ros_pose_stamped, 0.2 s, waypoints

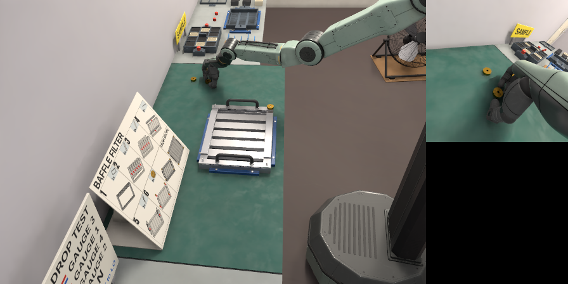R 829 -249 -3, 17 12 -98, 60 -80 0, 22, tips 22 27 128, 22 85 130, 8 52 90, -13 48 80. Base. Camera 375 1149 976, 23 -70 -67, -96 -26 -6
pose: {position: {x: 0.8291, y: -0.2494, z: -0.0028}, orientation: {x: -0.944, y: -0.313, z: -0.100, w: 0.031}}
gripper: {position: 0.0224}
thumb: {thumb_x: 0.0224, thumb_y: 0.0273, thumb_z: 0.1283}
index: {index_x: 0.0224, index_y: 0.0854, index_z: 0.1299}
middle: {middle_x: 0.0080, middle_y: 0.0523, middle_z: 0.0897}
ring: {ring_x: -0.0134, ring_y: 0.0483, ring_z: 0.0795}
base: {forward: 0.0000, left: 0.0000, turn_left: 0.000}

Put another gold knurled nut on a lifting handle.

pose: {position: {x: 0.8292, y: -0.2493, z: -0.0030}, orientation: {x: -0.944, y: -0.312, z: -0.098, w: 0.035}}
gripper: {position: 0.0153}
thumb: {thumb_x: 0.0224, thumb_y: 0.0323, thumb_z: 0.1283}
index: {index_x: 0.0234, index_y: 0.0814, index_z: 0.1299}
middle: {middle_x: 0.0079, middle_y: 0.0524, middle_z: 0.0895}
ring: {ring_x: -0.0134, ring_y: 0.0483, ring_z: 0.0787}
base: {forward: -0.0003, left: 0.0000, turn_left: 0.000}
